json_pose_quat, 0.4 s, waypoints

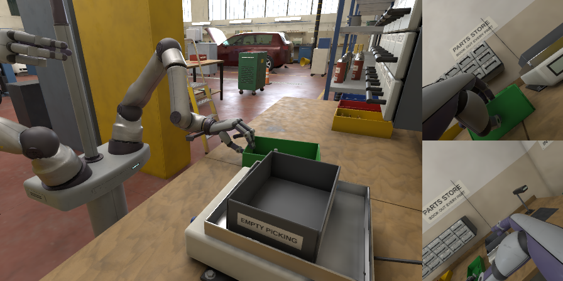R 286 -238 370, 64 73 -25, 76 -65 6, 106, tips 16 -12 136, 28 115 137, 6 116 138, -11 31 88. L 644 85 52, 77 -6 -64, -64 6 -77, 18, tips 17 -33 136, 24 -70 137, 5 -63 137, -11 -28 70. Camera 853 -633 391, -40 83 -39, 90 43 -2
{"right": {"position": [0.286, -0.238, 0.370], "rotation": [0.238, -0.708, -0.348, -0.566], "gripper": 0.106, "thumb": [0.016, -0.012, 0.136], "index": [0.028, 0.115, 0.137], "middle": [0.006, 0.116, 0.138], "ring": [-0.011, 0.031, 0.088]}, "left": {"position": [0.644, 0.085, 0.052], "rotation": [0.288, -0.612, 0.668, -0.312], "gripper": 0.018, "thumb": [0.017, -0.033, 0.136], "index": [0.024, -0.070, 0.137], "middle": [0.005, -0.063, 0.137], "ring": [-0.011, -0.028, 0.070]}}

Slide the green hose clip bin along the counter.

{"right": {"position": [0.294, -0.231, 0.364], "rotation": [0.236, -0.719, -0.350, -0.552], "gripper": 0.090, "thumb": [0.017, -0.001, 0.137], "index": [0.027, 0.103, 0.138], "middle": [0.005, 0.103, 0.138], "ring": [-0.011, 0.031, 0.089]}, "left": {"position": [0.644, 0.085, 0.055], "rotation": [0.288, -0.611, 0.667, -0.313], "gripper": 0.020, "thumb": [0.017, -0.032, 0.136], "index": [0.024, -0.073, 0.137], "middle": [0.005, -0.067, 0.137], "ring": [-0.011, -0.027, 0.072]}}
